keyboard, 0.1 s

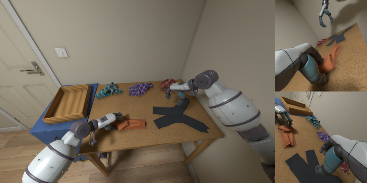R 246 512 495, 0 100 0, -65 0 76, 55, tips 21 20 153, 30 96 155, 6 96 154. L -147 669 407, 31 90 30, -65 43 -62, 54, tips 21 -21 153, 30 -95 154, 6 -95 155. Base. Head -6 41. Camera 1505, 0 66 75, 100 0 0

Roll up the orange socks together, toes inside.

L> d1 f1 w1 x10 thumb 1 -7 -1 index 0 5 0 middle 0 3 -1
